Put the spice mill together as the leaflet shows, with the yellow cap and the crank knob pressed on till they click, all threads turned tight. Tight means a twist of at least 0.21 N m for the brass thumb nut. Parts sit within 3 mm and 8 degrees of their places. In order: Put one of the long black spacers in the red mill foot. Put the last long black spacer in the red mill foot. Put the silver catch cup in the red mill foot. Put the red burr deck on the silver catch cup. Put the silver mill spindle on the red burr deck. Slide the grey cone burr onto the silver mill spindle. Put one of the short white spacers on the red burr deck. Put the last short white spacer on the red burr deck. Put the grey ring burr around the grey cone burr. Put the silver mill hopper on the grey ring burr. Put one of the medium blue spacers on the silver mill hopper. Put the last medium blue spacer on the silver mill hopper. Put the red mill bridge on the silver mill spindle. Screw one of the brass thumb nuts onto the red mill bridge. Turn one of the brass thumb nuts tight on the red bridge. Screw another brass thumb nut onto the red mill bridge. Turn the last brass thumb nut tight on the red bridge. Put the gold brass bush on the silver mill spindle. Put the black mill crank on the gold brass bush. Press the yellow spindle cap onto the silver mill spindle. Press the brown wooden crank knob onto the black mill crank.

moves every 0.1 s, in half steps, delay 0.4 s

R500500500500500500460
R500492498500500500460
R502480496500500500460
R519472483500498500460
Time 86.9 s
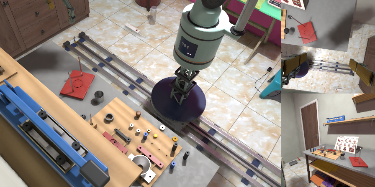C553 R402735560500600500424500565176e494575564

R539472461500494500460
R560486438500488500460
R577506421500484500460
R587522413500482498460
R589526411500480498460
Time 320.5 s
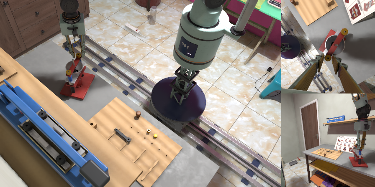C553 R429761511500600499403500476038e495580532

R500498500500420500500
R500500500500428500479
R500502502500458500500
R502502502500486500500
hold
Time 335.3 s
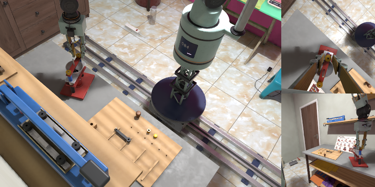C553 R429761512500600499600500498038e495580532

R500500500500420500500
R500500500500420500500
R500500500500420500500
R500500500500420502500
R500500500500422502500
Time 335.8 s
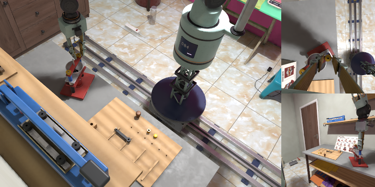C553 R429761512500600499574501567038e495580532

R500500500502420500500
R500500500502420500500
R500500500500420500500
R500500500500420500500
R500500500500420500500
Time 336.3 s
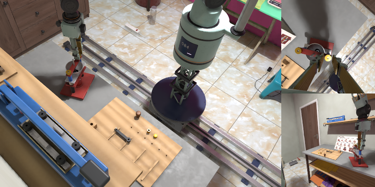C553 R429761512500600499508501600038e495580532

R500500500500422500500
R500500500500420500500
R500500500500420500500
R500500500500420502500
R500500500500420502500
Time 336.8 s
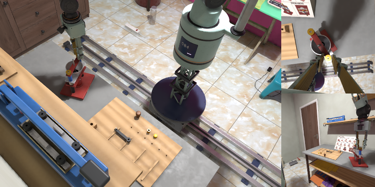C553 R430761512500600500437500578038e495580532

R500500500500420500500
R500500500500420500500
R500500500500420500500
R500500500500420500500
R500500500500420500500
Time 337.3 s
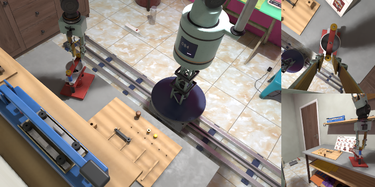C553 R429761512499600500401500514038e495580532

R500500500500420500500
R500500500500420502500
R500500500500420502500
R500500500500420500500
R500500500500430500500
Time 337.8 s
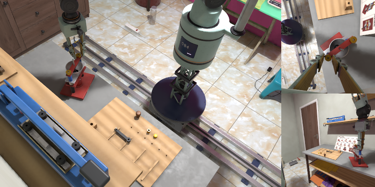C553 R429761512500600500418500442038e495580532

R500500500500462500500
hold
R500500500500500500500
R500500500500500500479
R500502500
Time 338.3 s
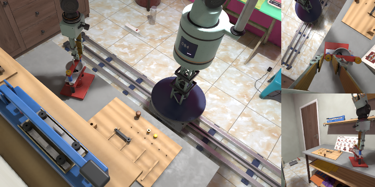C553 R429761512500600499474499403038e495580532

hold
hold
hold
hold
hold
hold
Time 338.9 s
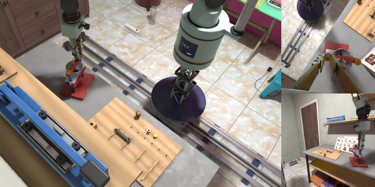C553 R429761511500600499475499403027e495580532

R500500502500534500500
R500500502500568500500
R500500502500580500500
R500500500500580498500
R500500500500582498500
R500500502500582500500
R500500502500582500500
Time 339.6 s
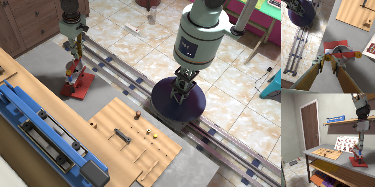C553 R429761511499600499446499416027e495580532

R500500502500580500500
R500500502500580500500
R500500502500580498500
R500500502500580498500
R500500502500580500500
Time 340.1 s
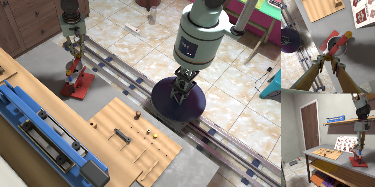C553 R429761511499600499403499476027e495580532

R500500502500582500500
R500500502500582498500
R500500502500580498500
R500500502498580500500
R500500502498580500500
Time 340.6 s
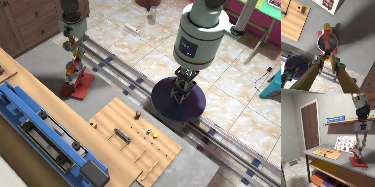C553 R429761511499600500413500549027e495580532

R500500502500580498500
R500500502500580498500
R500500502500582500500
R500500502500580500500
R500500502500580498500
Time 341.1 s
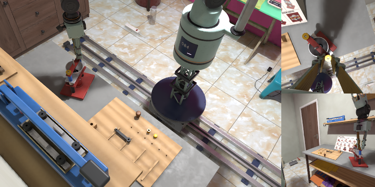C553 R429761511499600499470500595027e495580532

R500500502500580500500
R500500502500580500500
R500500502500580500500
R500500502500582500500
R500500502500580500500
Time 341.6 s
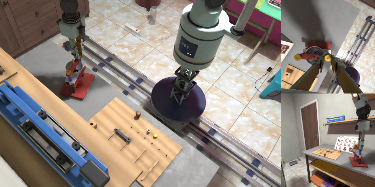C553 R429761511500600499544501590027e494580532

R500500502500580500500
R500500502500580500500
R500500502500580500500
R500498502500580500500
R500498502498580500500
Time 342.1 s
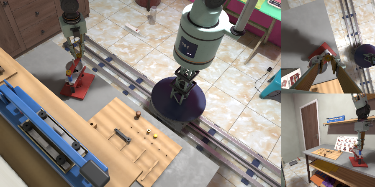C553 R429761511499600500594501535027e495580532

R500498502498580498500
R500498502500580498500
R500498502502580498500
R500498502500580500511
R500498502498560500500
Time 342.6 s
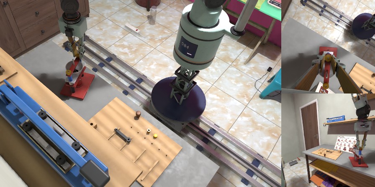C553 R429761511499600499592500462027e495580532

R500498502500528500500
R500500500
hold
R500500500500478500500
R500500500500446500500
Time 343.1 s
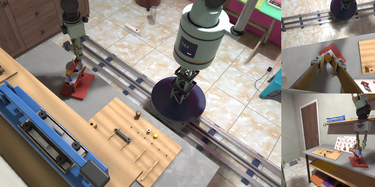C553 R429761512500600499551499414038e494580532

R500500500500424500500
R500500500500418500500
R500500500500418500500
R500500500500420502500
R500500500500420502500
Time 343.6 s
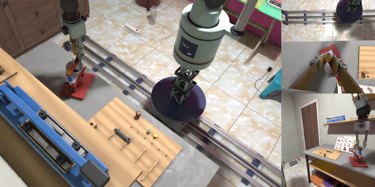C553 R429761512500600499571500429038e495580532

R500500500500420500500
R500500500500420500500
R500500500500422500500
R500500500500422500500
R500500500500420500500
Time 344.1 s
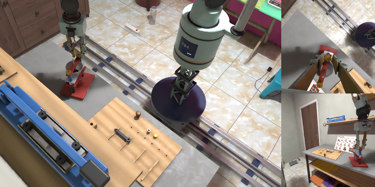C553 R429761512499600499600501506038e495580532

R500500500500420500500
R500500500500420500500
R500500500500420502500
R500500500500420502500
R500498500500420500500
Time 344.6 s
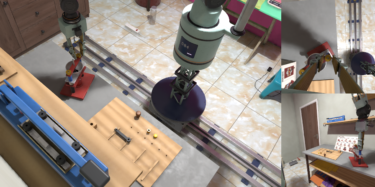C553 R429761512500600499574501567038e495580532

R500500500502420500500
R500502500502420500500
R500500500500420500500
R498500500500420500500
R500500500500422500500
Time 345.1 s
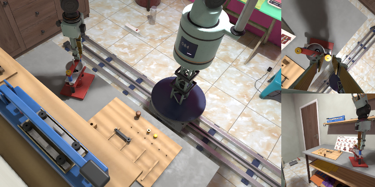C553 R429761512500600499508501600038e495580532

R502500498500422500500
R500500500500420500500
R500500500500420502500
R500500500500420502500
R500500500500420500500
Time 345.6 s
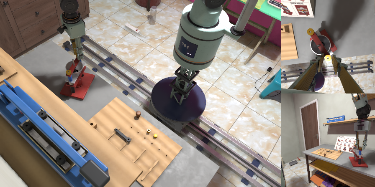C553 R429761512500600500438500578038e494580532

R500500500500420500500
R500500500500420500500
R500500500500420500500
R500502500500420500500
R500500500500436500500
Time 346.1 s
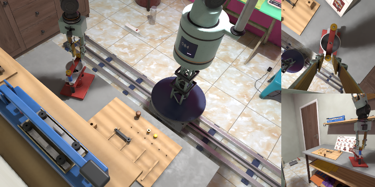C553 R429761511500600499401500514038e495580532

R500498500500468500500
R500500500500492500500
hold
R500500500500500500479
R500502500
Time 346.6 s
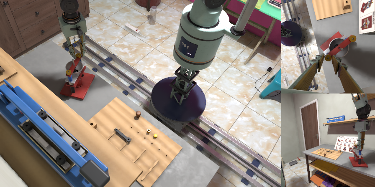C553 R429761512500600499413500450038e494580532

hold
hold
hold
hold
hold
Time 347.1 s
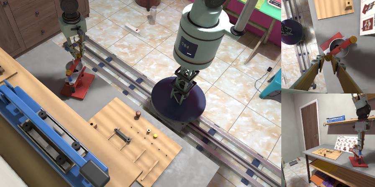C553 R429761511500600499414500449028e494580532

hold
R500500500500536500500
R502500500500570500500
R500500500500582500500
R500500500500582500500
R500500500500582500500
R500500500500582500500
R500500500500584498500
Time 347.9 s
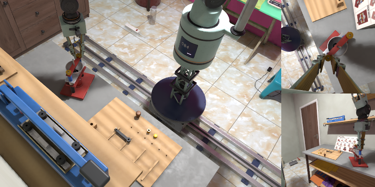C553 R429761512500600499404499472027e495580532

R500500500498584498500
R500500500498582500500
R500500500500582500500
R500500500500582498500
R500500500500582498500
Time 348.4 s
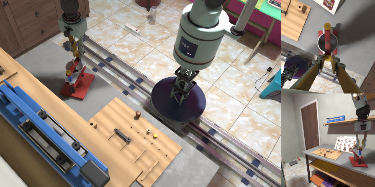C553 R429761511500600500412500548027e495580532

R500500502498582500500
R500500502498582500500
R500500502498582500500
R500500500500582500500
R500500502500582500500
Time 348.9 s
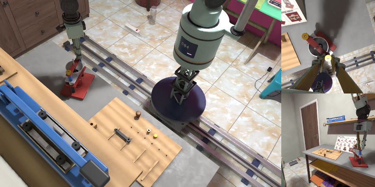C553 R429761511500600500478500598027e495580532

R500500502498582500500
R500500502498582500500
R500500502498580500500
R500500502500564500500
R500500502500544500500
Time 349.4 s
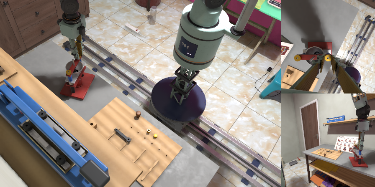C553 R430762511499600500546500589027e495580532

R500500502500528500500
R500500502500518500500
R500500502500512500500
R500500502500512500500
R500500502500512500500
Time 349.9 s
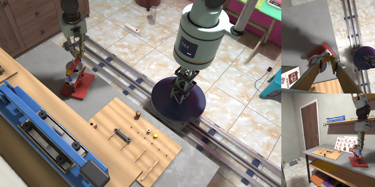C553 R429762511499600499589501545027e495580532

R500500502500514500500
R500500502500522500500
R500500502500528500500
R500500502500524500500
R500500502500518500500
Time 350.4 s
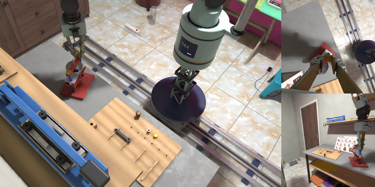C553 R429762511499600499595501532027e495580532

R500500502500514500500
R500500502500512500500
R500500502500512500500
R500500502500514500500
R500500502500522498500
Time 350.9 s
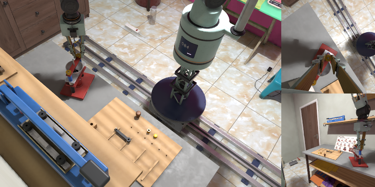C553 R429762511499600499599501513027e495580532

R500500502500530498500
R500500500500492500500
R500500500500478502500
hold
hold
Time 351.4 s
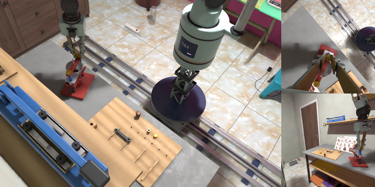C553 R429762511500600499600500499027e494580532

hold
R500500500500532500500
R500500500500558500500
R500500500500546500500
hold
R500500500500506500500
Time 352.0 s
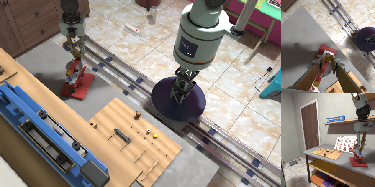C553 R429762511500600499600500502027e494580532

hold
hold
R500500500500518500500
R500500500500532500500
R500500500500526500500
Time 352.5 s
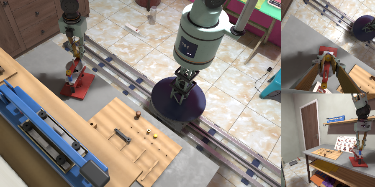C553 R429762511499600499597500475027e494580532

hold
hold
R500500500500502500515
hold
hold
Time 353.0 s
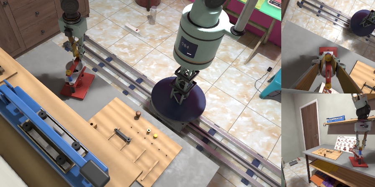C553 R429762511499600499592500461028e495580532

hold
R500498500
R500486500
R504472496
R517458485
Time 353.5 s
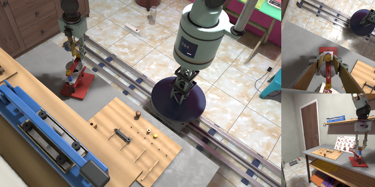C553 R429762511499600499592500460043e495580532

R531456467500498500491
R554478444500496500500
R573508427500494498500
R585530415502492498500
R589534413500492498500
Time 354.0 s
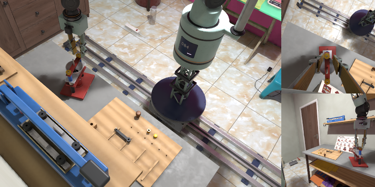C553 R432755509499600499592501460043e498576532

R589534413500492498500
R587534415498492498500
R587536413498492498500
R589534413498494498500
R587532411498494498500
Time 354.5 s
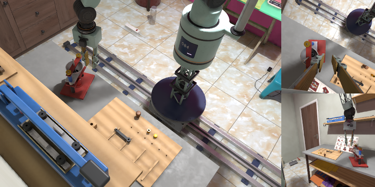C553 R452759489498600500594502466034e507573518

R587534413498492498500
R587534413498492496500
R587534413496492496500
R587534413496492498500
R589534413498492498500
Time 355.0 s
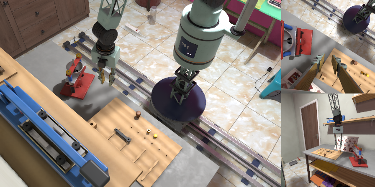C553 R476768466498600501596502472034e516576497

R589536411498492498500
R587534413498492498500
R587532413496492498500
R587534413496494496500
R585536413496494496500
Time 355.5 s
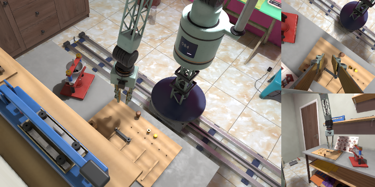C553 R500777442498600502598502480034e528582476

R579538421496492498500
R560548438
R539552461
R517542481
R504526492496498498500
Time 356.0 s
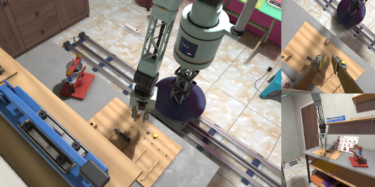C553 R523787420499600502599501486034e544590456

R500512500
R500508500498500498500
hold
R498500500
hold
